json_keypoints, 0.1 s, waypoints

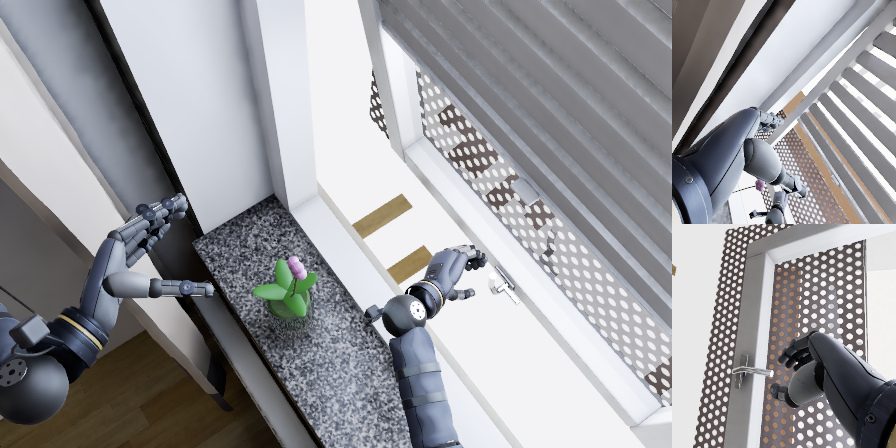R 607 -532 220, 13 -72 -68, 99 6 12, 34, tips 15 22 124, 21 71 125, 4 71 125, -12 72 122, -28 74 109. L 422 -132 707, 45 -88 -15, -89 -45 0, 96, tips 15 12 123, 21 -106 124, 4 -106 125, -13 -107 122, -28 -104 102. Camera 133 -340 1427, 42 5 -91, 11 -99 -1
{"right": {"points": [591.9, -444.8, 301.7, 580.4, -533.3, 217.1, 633.8, -530.1, 223.7], "thumb": [15.1, 22.4, 124.2], "index": [20.9, 71.5, 125.5], "middle": [4.1, 71.1, 125.1], "ring": [-12.4, 72.0, 121.7], "little": [-27.5, 74.3, 109.4]}, "left": {"points": [368.3, -25.9, 725.7, 370.3, -157.9, 707.3, 473.7, -105.3, 707.1], "thumb": [15.0, 12.0, 123.1], "index": [21.1, -105.6, 124.2], "middle": [4.0, -106.2, 125.3], "ring": [-12.6, -106.9, 121.5], "little": [-28.2, -104.4, 102.2]}}

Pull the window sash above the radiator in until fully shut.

{"right": {"points": [593.1, -449.1, 296.5, 584.8, -537.5, 212.3, 631.8, -534.7, 218.1], "thumb": [15.1, 28.4, 123.2], "index": [20.9, 67.5, 124.5], "middle": [4.1, 70.0, 125.0], "ring": [-12.5, 72.0, 121.8], "little": [-27.5, 74.3, 109.5]}, "left": {"points": [368.7, -25.3, 725.6, 370.8, -157.3, 707.2, 474.1, -104.7, 707.1]}}
